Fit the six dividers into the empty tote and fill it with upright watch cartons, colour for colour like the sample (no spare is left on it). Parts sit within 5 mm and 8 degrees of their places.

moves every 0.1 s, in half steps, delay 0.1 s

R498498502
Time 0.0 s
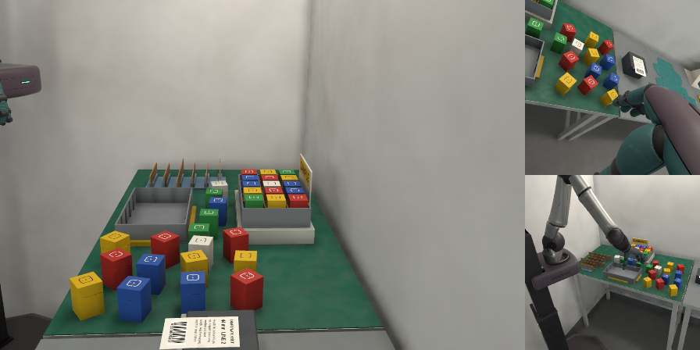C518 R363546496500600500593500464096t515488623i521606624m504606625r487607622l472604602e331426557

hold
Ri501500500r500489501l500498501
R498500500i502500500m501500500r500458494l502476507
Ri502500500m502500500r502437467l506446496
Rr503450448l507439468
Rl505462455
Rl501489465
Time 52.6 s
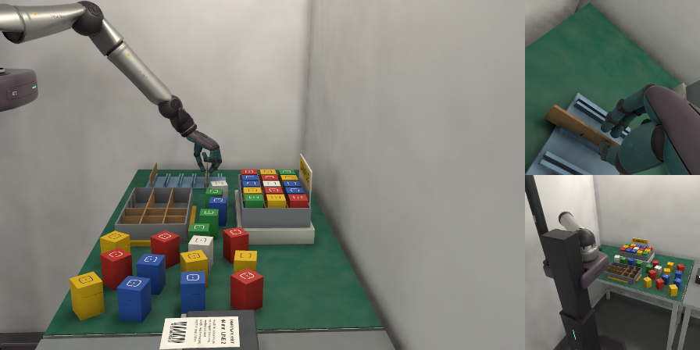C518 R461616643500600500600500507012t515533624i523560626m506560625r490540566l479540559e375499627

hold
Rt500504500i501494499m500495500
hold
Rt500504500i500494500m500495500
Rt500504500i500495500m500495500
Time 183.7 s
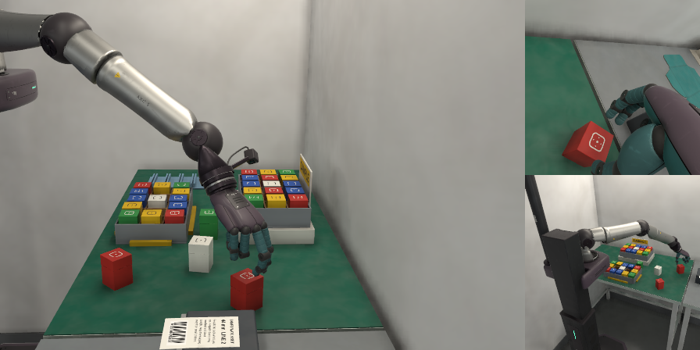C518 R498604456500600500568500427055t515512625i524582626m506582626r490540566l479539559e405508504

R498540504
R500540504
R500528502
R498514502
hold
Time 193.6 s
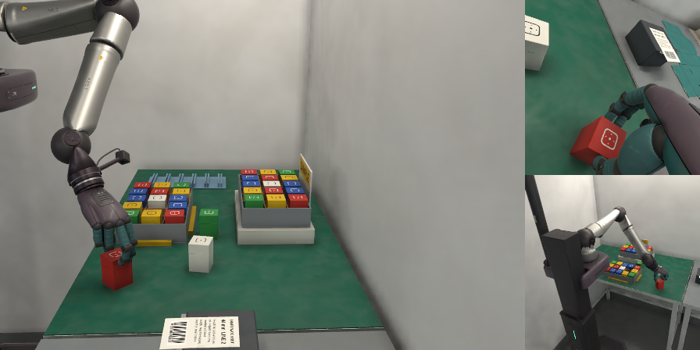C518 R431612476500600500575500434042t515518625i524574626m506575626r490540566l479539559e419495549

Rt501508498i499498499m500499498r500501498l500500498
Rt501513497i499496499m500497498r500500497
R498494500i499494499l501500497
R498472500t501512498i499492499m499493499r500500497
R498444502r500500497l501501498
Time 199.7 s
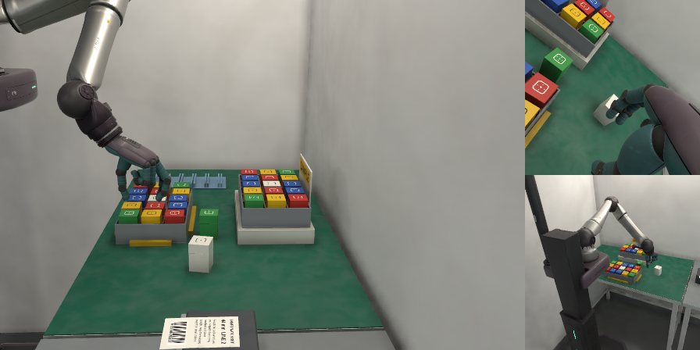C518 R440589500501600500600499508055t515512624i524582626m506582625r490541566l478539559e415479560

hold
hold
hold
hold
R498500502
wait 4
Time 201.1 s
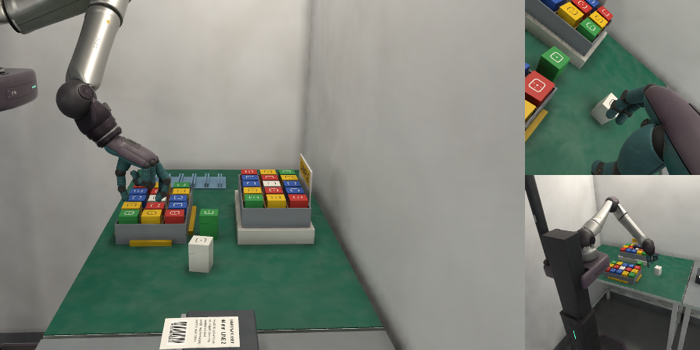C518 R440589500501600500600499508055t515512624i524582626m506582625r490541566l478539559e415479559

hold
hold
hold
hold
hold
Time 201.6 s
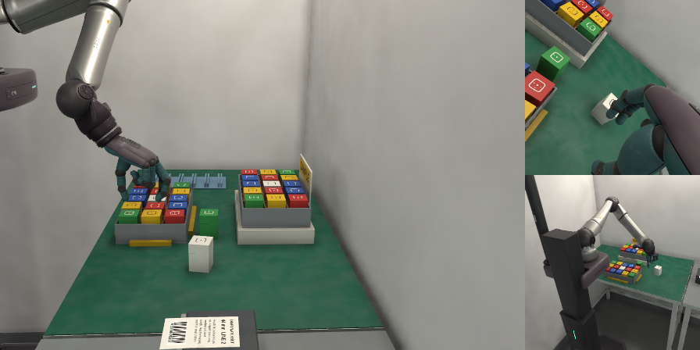C518 R440589500501600500600499508055t515512624i524582626m506582625r490541566l478539559e415479559

done
